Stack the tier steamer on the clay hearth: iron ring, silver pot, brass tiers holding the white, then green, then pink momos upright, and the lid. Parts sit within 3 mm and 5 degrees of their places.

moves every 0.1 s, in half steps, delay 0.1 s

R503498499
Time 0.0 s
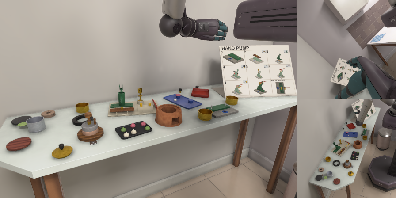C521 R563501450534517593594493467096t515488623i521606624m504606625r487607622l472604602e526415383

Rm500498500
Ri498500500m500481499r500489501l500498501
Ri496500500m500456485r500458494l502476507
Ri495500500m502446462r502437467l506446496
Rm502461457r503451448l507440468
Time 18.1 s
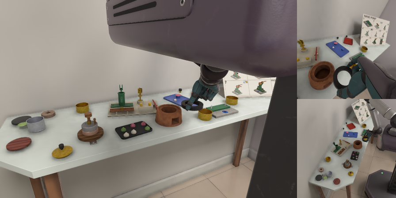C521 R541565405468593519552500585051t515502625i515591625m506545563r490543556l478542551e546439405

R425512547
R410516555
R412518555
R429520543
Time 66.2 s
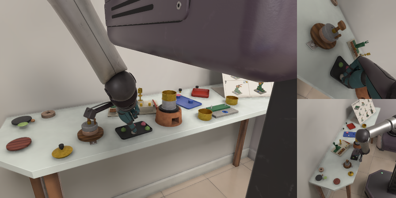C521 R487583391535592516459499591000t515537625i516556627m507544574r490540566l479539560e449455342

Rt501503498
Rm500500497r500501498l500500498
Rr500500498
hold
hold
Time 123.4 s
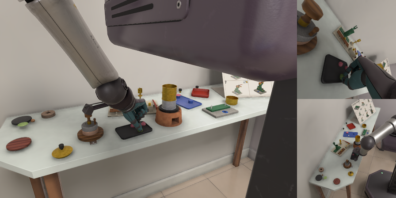C521 R493583394539592511496489599000t515537624i516556626m506544572r490540564l478539558e446462328

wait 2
R503498499
hold
R503496499
R503496499
R503494499
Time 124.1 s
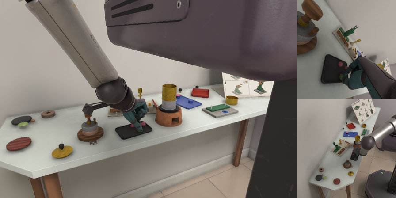C521 R493583394539592511496489599000t515538624i516555626m506544572r490540564l478539558e446462328

R503494499
R503492499
hold
Rt501503499
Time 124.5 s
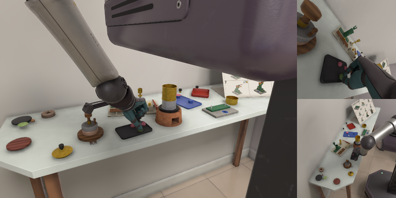C521 R493582394539592511496489599000t515538624i517555626m506544572r490540564l478539558e446461328

hold
hold
R505472503t500502500
R511446505
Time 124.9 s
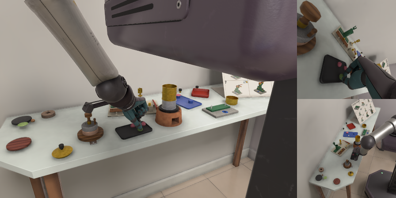C521 R493582394539592511496489599000t516539624i517555626m506544572r490540564l478539558e446461328

R525416517
R538400528
R548390538
R554388540
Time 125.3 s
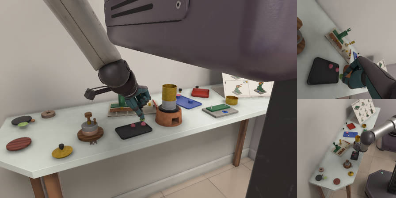C521 R496570396538592511496489599000t516539625i517555625m506544572r490540564l478539558e447449331

R557388542
R560392541
R563402545500498500500
R564416547498492499500
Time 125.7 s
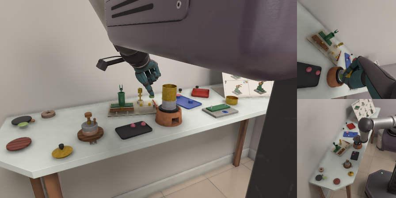C521 R504551404538592511496490599000t516539625i517555625m506544572r490540564l478539558e454430341

R559444543495480497500
R551470537492470498500
R547494535490462497500
R547506535489458499500
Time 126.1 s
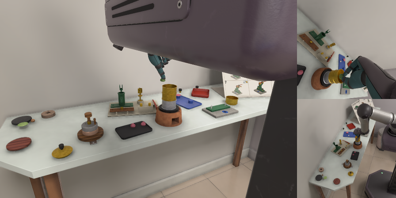C521 R514539411538592512487492599000t516539625i517555625m506544572r490540564l478539558e467416356

R545514531491462500500
R538516526493468501500
R529514519496476500500
R521510513496482500500
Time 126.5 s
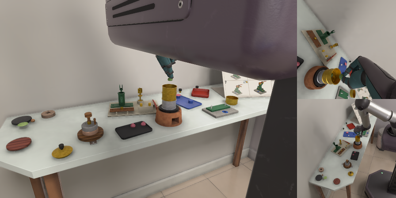C521 R521541417536592515465498594000t516539625i517555625m506544572r490540564l478539558e480414372

R513506506
hold
hold
hold
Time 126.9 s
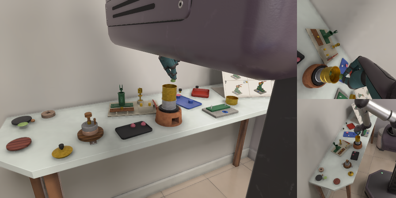C521 R524543419535592516458500591000t516539625i517555625m506544572r490540564l478539558e485414377

hold
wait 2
R497522496
R493544496
R495552497
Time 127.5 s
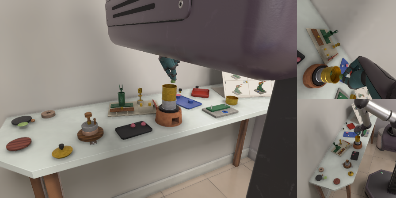C521 R524545419535592516458500591000t516539625i517555625m506544572r490540564l478539558e484415378

R500546500
R504532500
R504524500
R503512499
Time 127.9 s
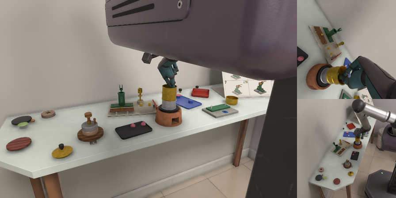C521 R523552419535592516458500591000t516539625i517555625m506544572r490540564l478539558e482424381

hold
hold
hold
Rt501499500i500501500
hold
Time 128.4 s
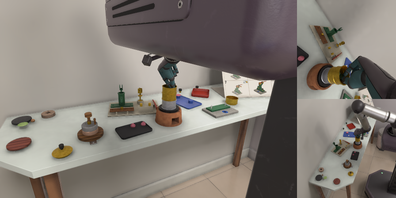C521 R523553419535592516458500591000t516539625i517555625m506544572r490540564l478539558e481426382

hold
Ri500501500
Rt499500500
hold
Ri500501500
hold
Rt500499500
Ri500501500
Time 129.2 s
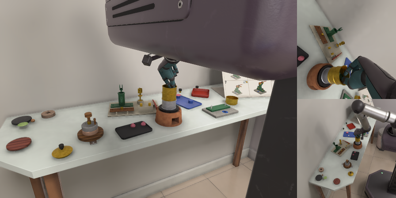C521 R523553419535592516458500591000t516537625i517557625m506544572r490540564l478539558e481426382

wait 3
R503496499i500501500
R503488499t500499500
R503474499
R503462499
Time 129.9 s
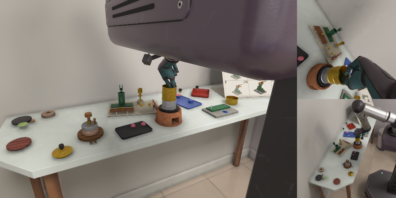C521 R523552419535592516458500591000t515536625i517558625m506544572r490540564l478539558e481425382

R501450498t500499500
R501446498
R501460498
hold
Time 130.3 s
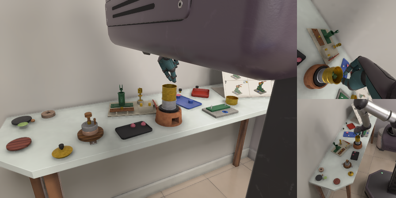C521 R523544419535592516458500591001t515535625i517558625m506544572r490540564l478539558e484417378

R503494499
hold
hold
R514502503503508504500t500488500i498512500m500500502r500500502l500500502
R527506509507518508500t500476500i499524500
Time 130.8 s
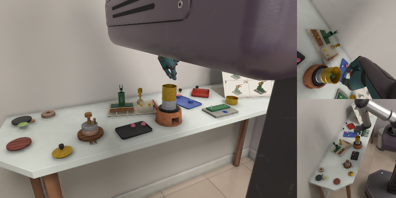C521 R523543419535592516458500591001t515535625i517558625m506544572r490540564l478539558e485414377

R542512514512528513500t500470500i499529500m500500502e508530529
R551516519514536516500i500521500
R556516521514540516500l501500500
R558516522516542517500i500503500
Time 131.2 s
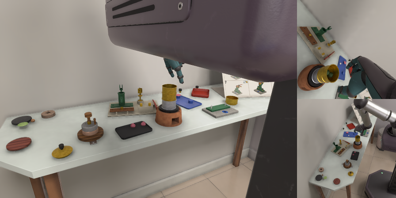C521 R529545421531593517471493595045t515506625i515588626m506544574r490540566l478539560e486418381

R560516523516542517500
R559518521515542519500
R559518521515542519500
R559518521515542519500
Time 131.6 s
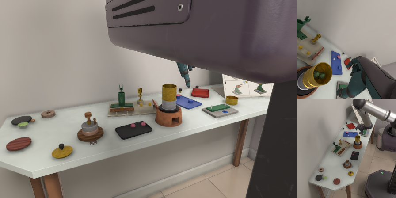C521 R538548425526595518497482598050t515502625i515591626m506544574r490540566l479539559e491424388

R559518521514540516500
R557518520514540516500
R557516520516540517500
R557516520515542519500
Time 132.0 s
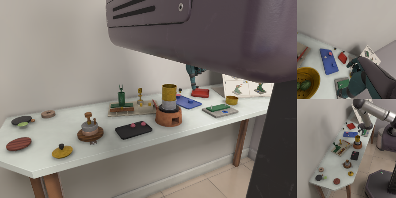C521 R548551429520596520523475594050t515502625i515591626m506544574r490540566l479539559e498429394

R556516521515542519500
R557518520515542519500
R559518521516542517500
R557518520516542517500
